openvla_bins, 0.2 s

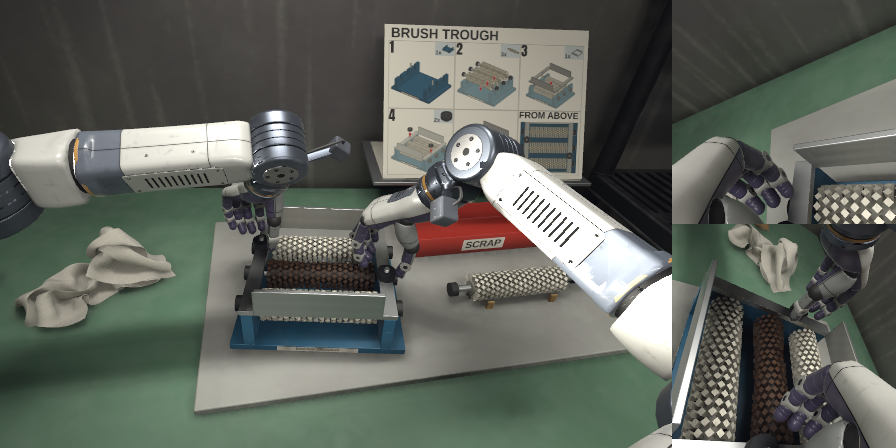R 70 61 615, -4 83 56, -89 -28 35, 42, tips 15 17 124, 21 74 126, 4 74 126, -12 75 122, -28 76 110. L -120 15 670, -4 83 56, 52 50 -69, 41, tips 14 -18 124, 21 -74 126, 4 -74 125, -12 -75 122, -28 -77 110. Base. Camera 507, 4 -83 -56

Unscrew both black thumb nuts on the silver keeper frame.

119 124 134 128 128 128 82 128 128 128 128 128 128 128 128 128 128 128 128 128 128 128 124 122 137 128 128 128 80 129 127 128 128 128 128 128 128 128 128 128 128 128 128 128 128 128 128
